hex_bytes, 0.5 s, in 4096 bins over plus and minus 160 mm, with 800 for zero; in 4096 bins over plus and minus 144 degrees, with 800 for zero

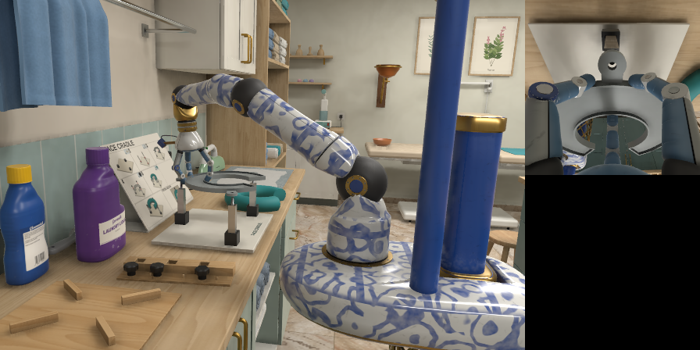R -214 285 1332, 9 100 1, 64 -7 76, 59, tips 0 -34 145, 28 16 146, -40 23 147. Base. Camera 452, 0 20 98, 100 -2 0

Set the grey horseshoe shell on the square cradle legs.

8047FD8588087FD7F8B11800800800800800800800800800800800800
